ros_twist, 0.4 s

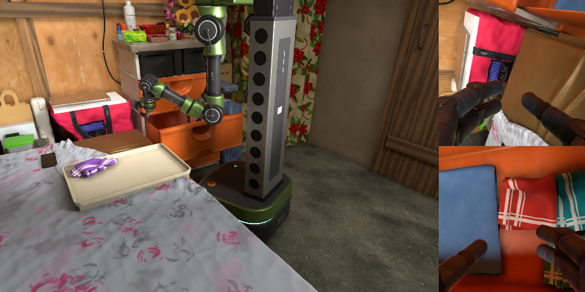R 518 -167 486, 33 4 -94, -34 -92 -16, 53, tips 0 -36 145, 12 34 147, -12 34 147. L 500 304 692, 82 -23 -52, -53 -1 -85, 20, tips 0 19 145, 12 -18 146, -12 -18 146. Base. Camera -752 1357 1192, 52 -75 -41, -82 -57 0

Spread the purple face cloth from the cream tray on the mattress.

right_twist: {linear: {x: -0.002, y: 0.007, z: 0.021}, angular: {x: -0.01, y: -0.03, z: 0.01}}
right_gripper: {position: 0.053}
right_thumb: {thumb_x: 0.000, thumb_y: 0.000, thumb_z: 0.000}
right_index: {index_x: 0.000, index_y: 0.000, index_z: 0.000}
right_middle: {middle_x: 0.000, middle_y: 0.000, middle_z: 0.000}
left_twist: {linear: {x: 0.000, y: 0.000, z: 0.000}, angular: {x: 0.00, y: 0.00, z: 0.00}}
left_gripper: {position: 0.020}
left_thumb: {thumb_x: 0.000, thumb_y: 0.000, thumb_z: 0.000}
left_index: {index_x: 0.000, index_y: 0.000, index_z: 0.000}
left_middle: {middle_x: 0.000, middle_y: 0.000, middle_z: 0.000}
cmd_vel: {linear: {x: 0.000, y: 0.000}, angular: {z: 0.000}}
